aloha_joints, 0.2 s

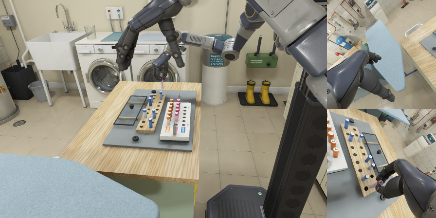R joints 63 44 -58 75 64 -75 -50, 526 -337 141, 0 0 -100, 76 65 0, 8, tips 15 35 124, 24 58 125, 6 59 125, -9 40 59, -21 40 54. L joints 81 90 -48 106 87 -96 23, 420 361 471, 0 0 -100, -100 0 0, 96, tips 15 12 123, 21 -106 124, 4 -106 125, -13 -107 122, -28 -104 102. Torso joints 684. Base. Camera 321 816 627, 15 -85 -50, -99 -15 -5
[1.421, 1.573, -0.846, 1.850, 1.511, -1.677, 0.395, 1.00, 0.015, 0.012, 0.123, 0.021, -0.106, 0.124, 0.004, -0.106, 0.125, -0.013, -0.107, 0.122, -0.028, -0.104, 0.102, 1.107, 0.767, -1.010, 1.312, 1.122, -1.303, -0.865, 0.09, 0.015, 0.035, 0.124, 0.024, 0.058, 0.125, 0.006, 0.059, 0.125, -0.009, 0.040, 0.059, -0.021, 0.040, 0.054, 0.684, 0.000, 0.000, 0.000]

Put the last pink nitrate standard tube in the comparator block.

[1.421, 1.573, -0.846, 1.849, 1.511, -1.677, 0.394, 1.00, 0.015, 0.012, 0.123, 0.021, -0.106, 0.124, 0.004, -0.106, 0.125, -0.013, -0.107, 0.122, -0.028, -0.104, 0.102, 1.098, 0.786, -1.002, 1.436, 1.119, -1.386, -0.756, 0.00, 0.016, 0.046, 0.121, 0.023, 0.053, 0.123, 0.006, 0.054, 0.123, -0.010, 0.041, 0.057, -0.021, 0.041, 0.052, 0.684, 0.000, 0.000, 0.000]
